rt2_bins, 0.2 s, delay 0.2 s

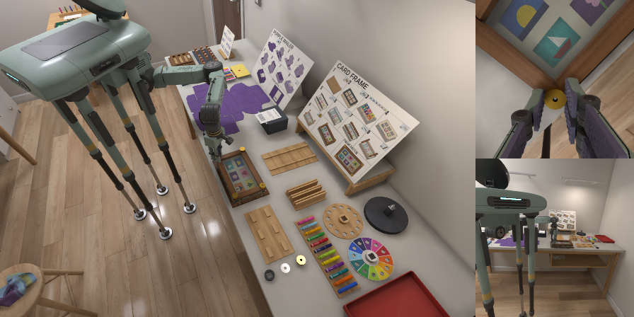R 117 -526 60, 0 0 -100, -99 -12 0, 23. Base. Camera -413 -1039 920, 51 38 -77, 56 -83 -4

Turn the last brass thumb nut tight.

0 128 128 128 128 128 81 219 128 128 128
